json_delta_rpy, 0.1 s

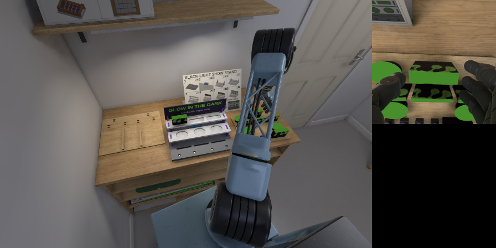R 584 -594 955, 0 -1 -100, -21 -98 1, 99, tips 0 -62 176, 30 60 178, 0 60 178, -30 60 178. Base. Camera 11 173 1780, 59 -25 -77, -38 -92 0

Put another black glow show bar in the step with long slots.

{"arm": {"position": {"x": 0.1, "y": -0.3, "z": -4.9}}}
